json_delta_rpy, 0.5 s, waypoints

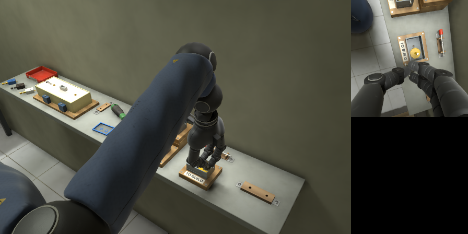R 543 -704 126, 17 8 -98, 95 -28 14, 0, tips 0 -9 176, 15 6 176, -15 10 178. Base. Camera 0 -1021 758, 63 49 -60, 59 -81 -4

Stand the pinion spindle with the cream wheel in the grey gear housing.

{"arm": {"position": {"x": 5.1, "y": 16.6, "z": -0.1}, "rotation": {"roll": -3.2, "pitch": 3.8, "yaw": 0.3}, "thumb": {"thumb_x": 0.0, "thumb_y": 3.3, "thumb_z": -1.3}, "index": {"index_x": 0.0, "index_y": -0.1, "index_z": 0.0}, "middle": {"middle_x": 0.0, "middle_y": -7.8, "middle_z": -3.1}}, "base": {"forward": -0.1, "left": 0.0, "turn_left": 0.0}}
